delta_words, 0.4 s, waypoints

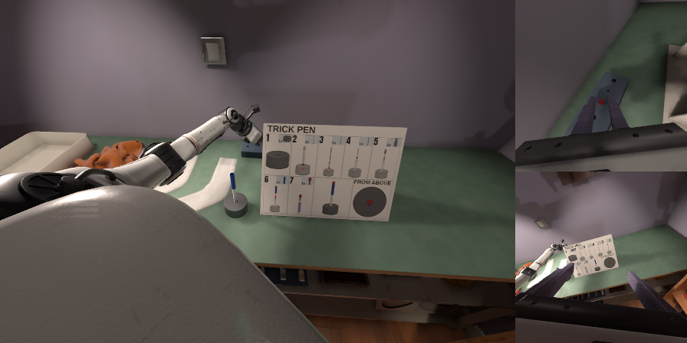R 310 52 21, 3 58 81, 90 33 -27, 128. L 67 496 708, 66 67 34, 46 0 -89, 28. Head 46 43. Camera 556, 0 68 73, 100 0 0

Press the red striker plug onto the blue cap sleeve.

L right 7 down 7 away 4 tipaway 0
